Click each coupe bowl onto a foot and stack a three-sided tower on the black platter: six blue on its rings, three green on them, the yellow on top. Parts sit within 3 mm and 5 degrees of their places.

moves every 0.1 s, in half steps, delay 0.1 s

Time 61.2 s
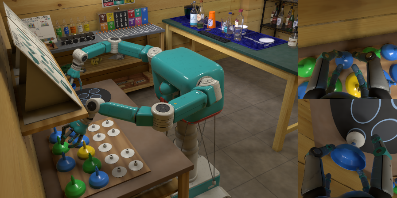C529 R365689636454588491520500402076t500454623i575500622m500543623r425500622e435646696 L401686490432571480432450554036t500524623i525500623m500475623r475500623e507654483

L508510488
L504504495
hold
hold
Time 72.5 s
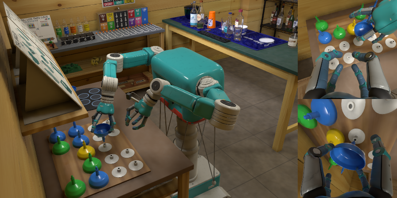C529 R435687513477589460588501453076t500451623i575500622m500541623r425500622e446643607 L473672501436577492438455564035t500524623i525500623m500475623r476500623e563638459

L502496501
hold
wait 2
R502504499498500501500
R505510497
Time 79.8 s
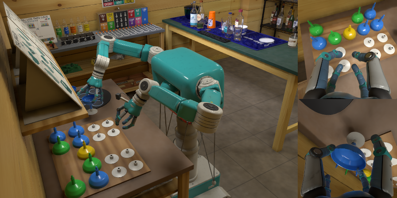C529 R407683586459588475553500415076t500454623i575500622m500544623r421500621e429635672 L459675507436577493438455564035t500524623i525500623m500475623r476500623e545642461

R451496623500524500500r498500499e535492594 L414514537
R451496623502524501500e540496591 L412514536
R453498624502524501500e543498581 L411512538
R453498624500526500500r497500498 L411512538
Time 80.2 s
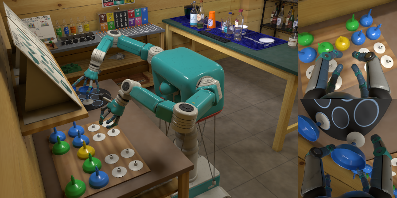C529 R396683614456588483536500407076t500454623i575500622m500544623r420500620e437634693 L439679515437577492438455564035t500524623i525500623m500475623r476500623e525646469

R451496621500524500500 L414514535499502502500
R456500612501522498500 L419518532
R463502597501520498500r501500500 L426520526
R473504569500514500500 L445520517
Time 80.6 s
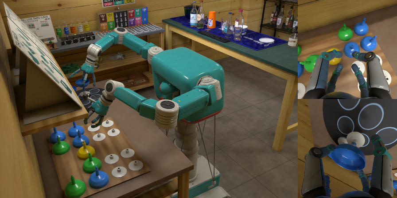C529 R386684641454588491519500402076t500454623i575500622m500543623r417500619e447634708 L419683523437577493438455564035t500524623i525500623m500475623r476500623e510649481

R484504541501508502500r502500501 L464518510
R494502519502504501500r504500502 L482510503
R500500506500502500500 L496504499
hold
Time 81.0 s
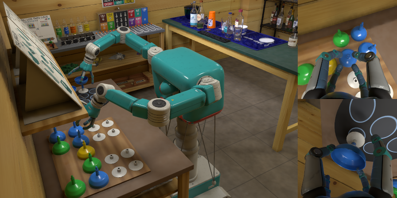C529 R381685652453588495512500401076t500454623i575500622m500543623r420500620e450634712 L410687526436577493438455564035t500524623i525500623m500475623r476500623e504652488

L502498501
Rr502500501
hold
hold
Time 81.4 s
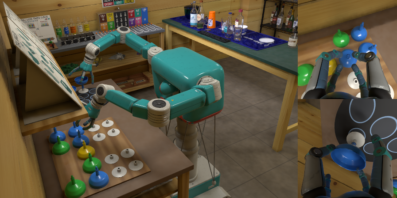C529 R381685652453588495511500401076t500454623i575500622m500543623r423500621e450634712 L410687525436577493438455564035t500524623i525500623m500475623r476500623e504652488

hold
R501506498 L499504502
R499516498 L498514501
R497526497502500499500 L495526503
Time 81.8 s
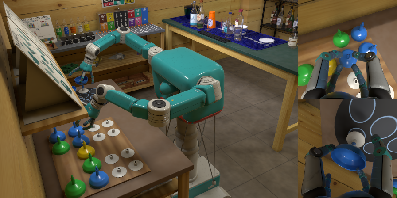C529 R381686652453588495511500401076t500454623i575500622m500543623r424500622e450635712 L410689526436577493438455564035t500524623i525500623m500475623r476500623e504653488

R495530496 L493534504
R497524497 L489538501
R500516500 L488536498
R502508501 L490532499
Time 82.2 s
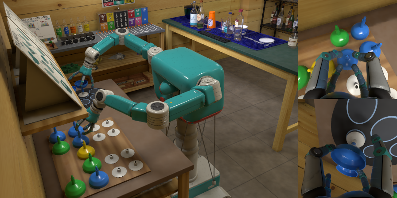C529 R380692651454589496511501401076t500454623i575500622m500543623r424500622e448636711 L407696526436577493438455564035t500524623i525500623m500475623r476500623e503657490

R502502501 L490526499t500495500i496500500m500505500r504500500
L494516500m500506500r505500500
L498506499t500494500i496500500r505500500
Lt500494500i495500500m500506500r505500500
